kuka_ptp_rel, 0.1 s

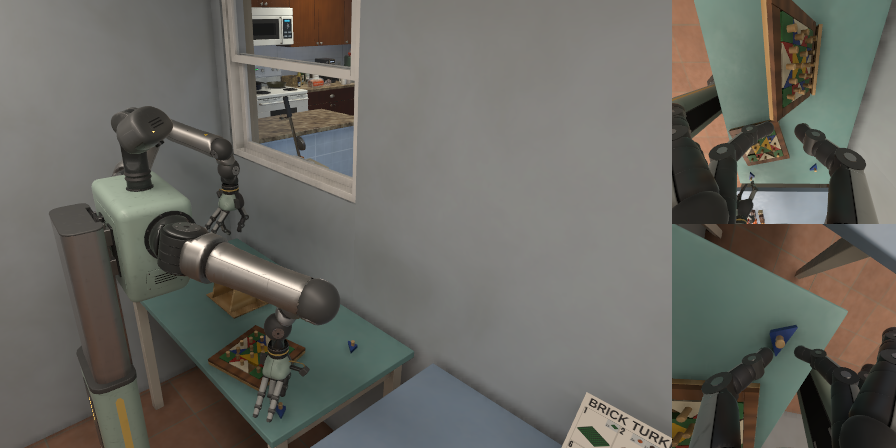R joints 77 62 -124 128 -60 -30 -62, 270 -300 59, -6 -5 -100, -84 -54 8, 24, tips 0 -22 145, 23 103 129, 0 20 146, -23 96 135. L joints 131 53 -124 129 -75 19 -18, 419 262 344, 0 0 -100, 100 0 0, 23, tips 0 22 145, 23 -103 129, 0 -19 146, -23 -101 131. Torso joints 816. Base. Camera -247 -1268 1091, 54 73 -41, 80 -59 1

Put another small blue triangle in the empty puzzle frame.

R: PTP_REL {A1 -0.11, A2 -0.14, A3 0.01, A4 -0.12, A5 0.07, A6 -0.04, A7 0.01}
R: GRIP(24.3)
L: GRIP(23.8)
